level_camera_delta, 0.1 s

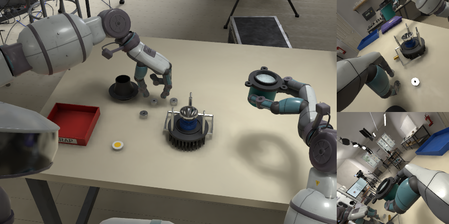R 242 561 708, -76 21 62, 63 0 77, 58, tips 25 18 153, 29 96 154, 5 96 154. L -42 701 883, 0 100 -1, -100 0 9, 19, tips 22 -31 153, 22 -86 155, 9 -54 92. Base. Camera 746, 0 66 75, 100 0 0

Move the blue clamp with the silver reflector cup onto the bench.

R500500500500500500485t502542489i500473494m501486496 L499498498500500500499t500500500i500500500m499500500 B500500500
